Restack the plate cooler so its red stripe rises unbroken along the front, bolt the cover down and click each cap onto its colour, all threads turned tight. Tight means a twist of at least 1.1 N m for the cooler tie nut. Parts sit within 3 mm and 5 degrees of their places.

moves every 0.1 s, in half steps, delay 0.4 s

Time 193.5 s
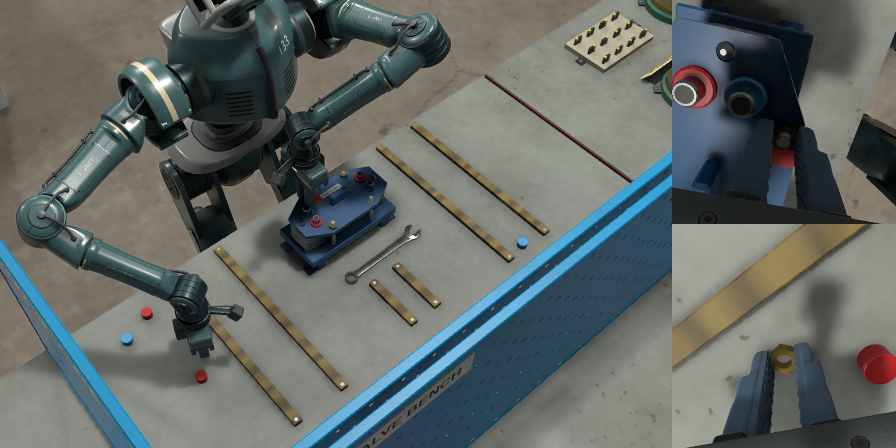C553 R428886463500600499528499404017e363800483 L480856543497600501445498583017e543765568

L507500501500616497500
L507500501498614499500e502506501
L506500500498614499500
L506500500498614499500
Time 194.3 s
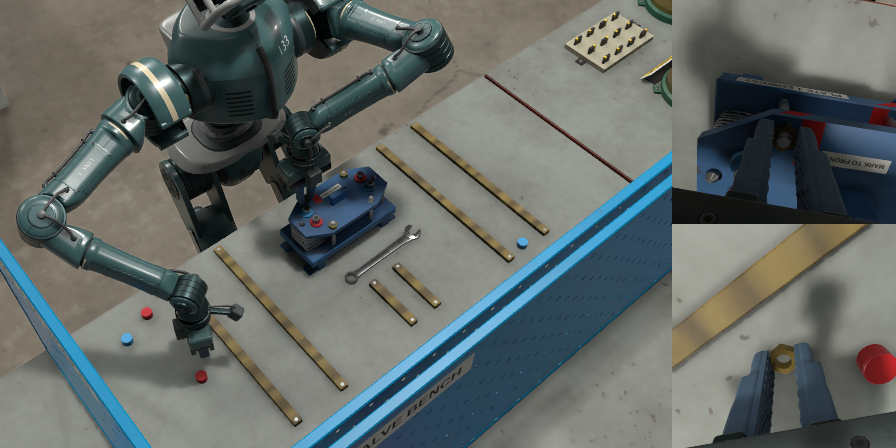C553 R428886463500600499528499404017e363800483 L481856543497600501586502552017e545769568

L504502498498616499500
L503502500498614499500e500502500
L503502500500590500500
L503500500501548498500
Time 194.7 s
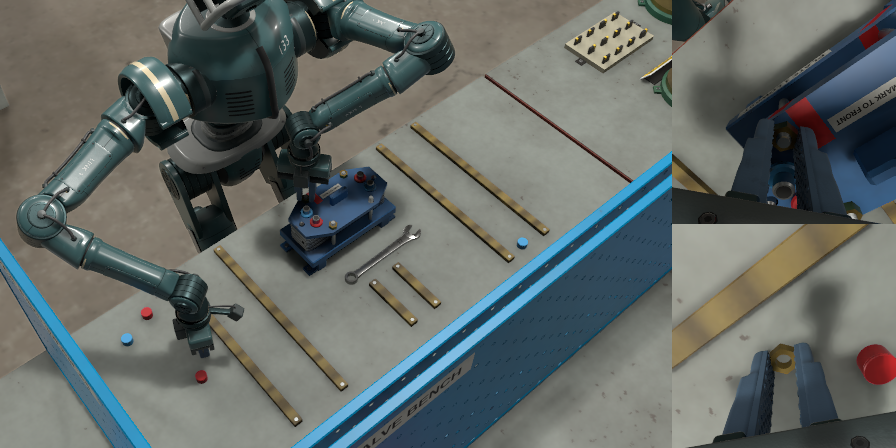C553 R428886463500600499528499404017e363800483 L481857543497600501597503474017e546770568

hold
L503500500500502500500
hold
hold
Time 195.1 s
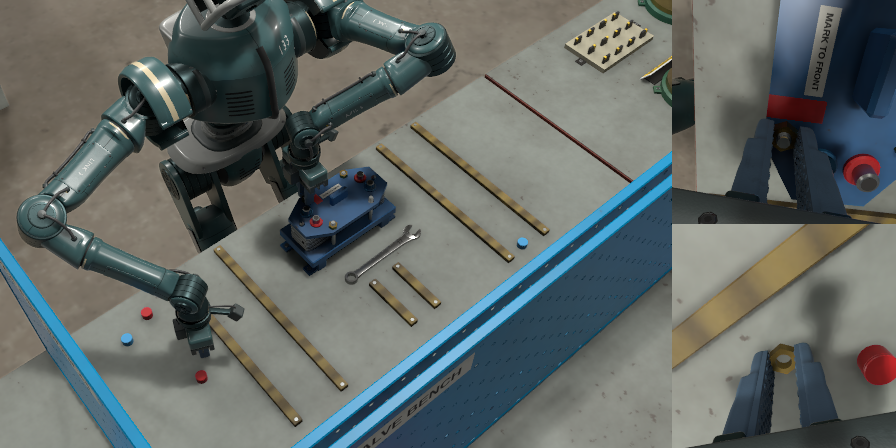C553 R428886463500600499528499404017e363800483 L481857543497600500553502415017e546772568

L503500500500500500510
L503500500500500500503
L503496500
L500492500
L498490499500476500505
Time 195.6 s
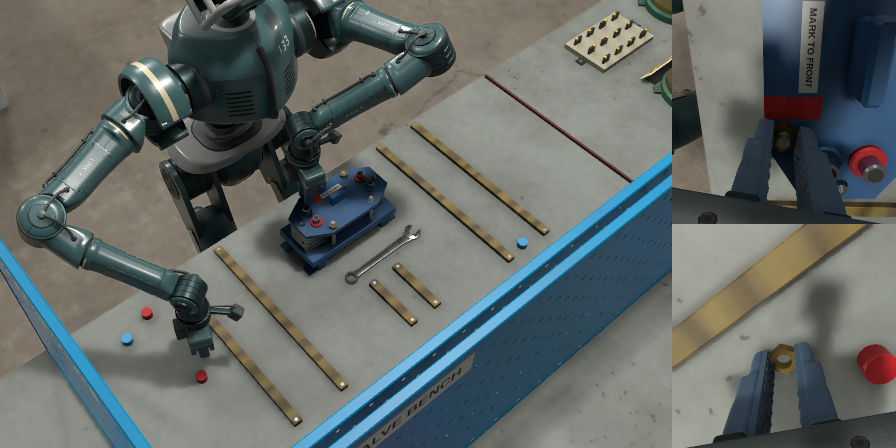C553 R428886463500600499528499404017e363800483 L481857543497600501547502412017e547772568

L498496499500434500500
L498500499500400500500e494490498
L500500500501388498500
L500498500501388498500
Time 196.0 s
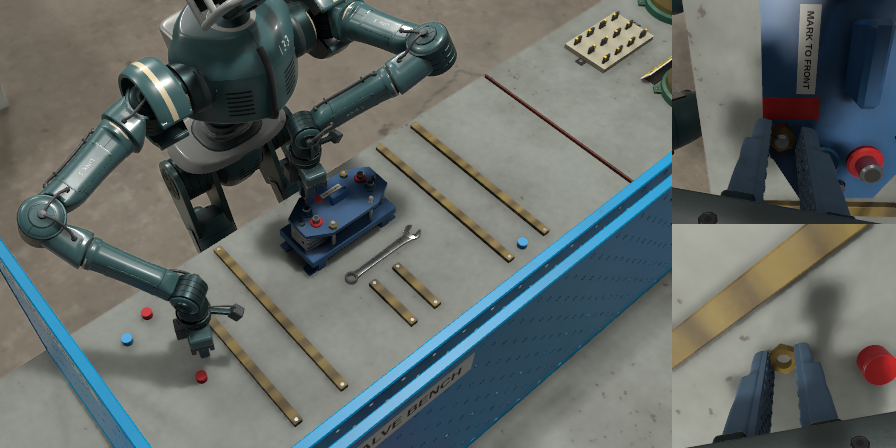C553 R428886463500600499528499404017e363800483 L481856543497600501547502412020e547771569

L500500500500388500500e496492499
L500500500498386499500
L500500500500388500500e493486499
L500500500500386500500
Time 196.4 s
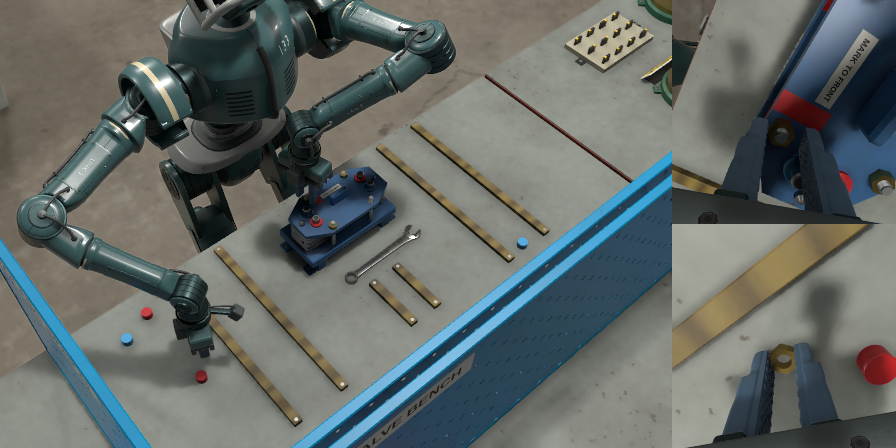C553 R428886463500600499528499404017e363800483 L481855543498600501589502454025e546770569

L500500500500388500500
L500500500500386500500e493488499
L500500500500386500500
L500500500500388500500
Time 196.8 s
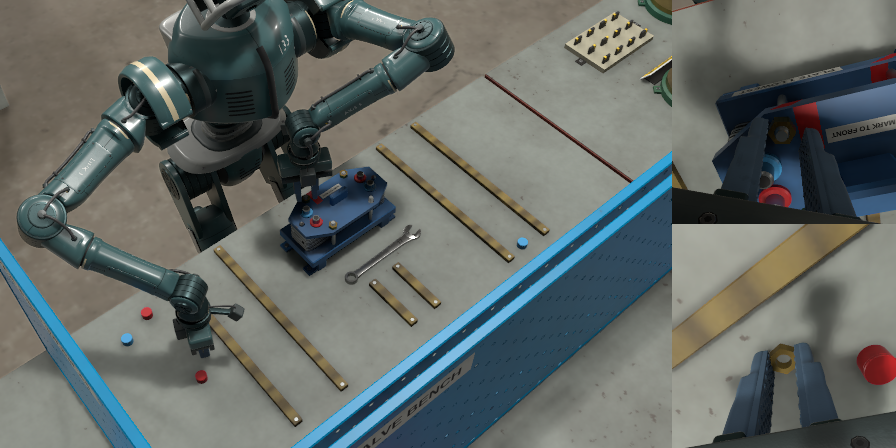C553 R428886463500600499528499404017e363800483 L481855543498600501595502532025e545768568

L500500500500386500500e493488499
L502500501500386500500
L500500500500386500500
L500500500500386500500e490484499
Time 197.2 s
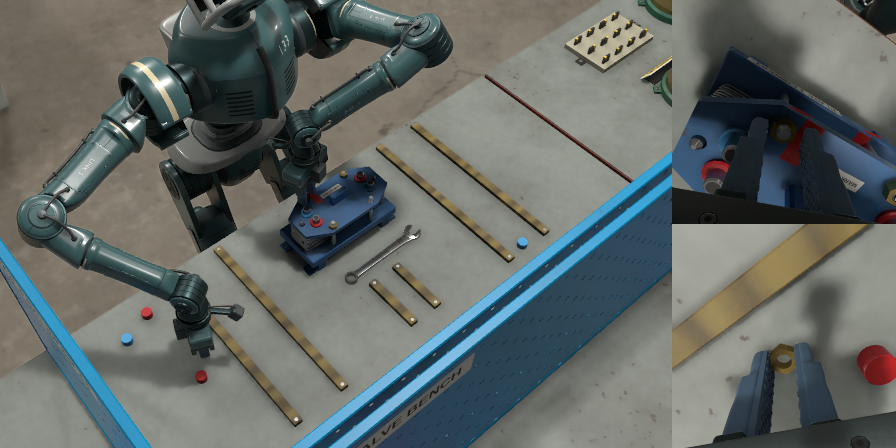C553 R428886463500600499528499404017e363800483 L481855543498600501542500591025e544766568

L501500498500388500500
L500500500500388500500
L500500500500386500500e488482498
L500502500500386500500
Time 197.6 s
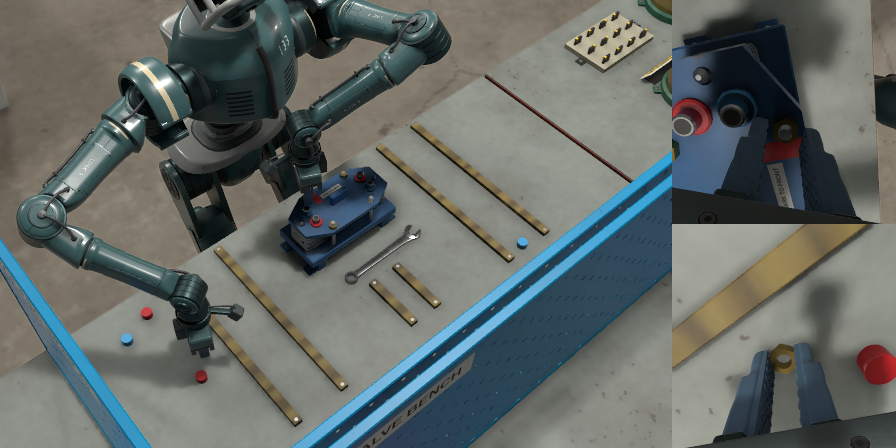C553 R428886463500600499528499404017e363800483 L481855543498600501464499593025e543764568

L500502500500386500500e486480498
L500504500500388500500
L502504501500388500500e483480499
L501504498500388500500
